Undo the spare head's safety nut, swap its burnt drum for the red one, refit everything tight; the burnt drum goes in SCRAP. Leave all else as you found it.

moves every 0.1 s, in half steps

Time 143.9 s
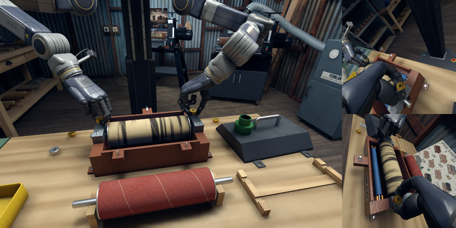C529 R444571369500600500590500456018t515531624i524564625m506565625r490541557l479541552e355484402 L519571382501600501594499465018t515470624i523437625m505437625r490459558l478459552e579513435

R500498500500458500500 L501500502498458501500
R500500500500456500500t501514496r499502499 L501500502500458500500r499499499e515504537
R500500500500454500500t500510497i499495499m499495499 L500500500500456500500
R500500500500438500500 L501500502500440500500
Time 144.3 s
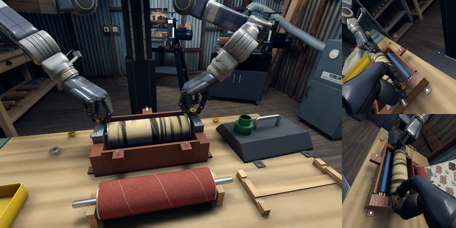C529 R444571369500600500599500487018t516531624i524564625m506565625r490543556l478542551e355491402 L519571382500600500600500498019t515470624i524436625m506437625r490458557l478458551e583514444

R501500502500416500500e528556474 L501500502500418500500r500499499e520502568
R503500501500406500500t500513496i499493498m500494497 L501502502500408500500
R503500501500406500500t500514496m500493497e560522444 L502502504500408500500e501526565
R503500501500408500500t500516495i499493498 L500502504500408500500e476572563
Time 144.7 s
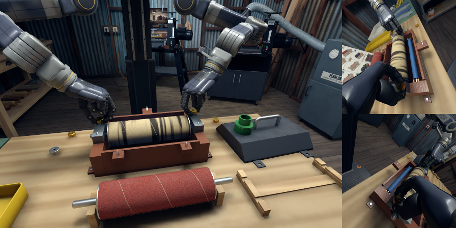C529 R444571368500600500586500551018t516531624i524564625m506564625r490543556l478542551e363500394 L519571383501600501581499559018t515470624i523436625m506436625r490457556l478458551e585517459

R503500501500408500500 L499502503500408500500e460584549
R503500501500408500500 L501502502500408500500
R503500501498402501500e588488447 L499502503500404500500
R503500503498396501500 L501500502500396500500
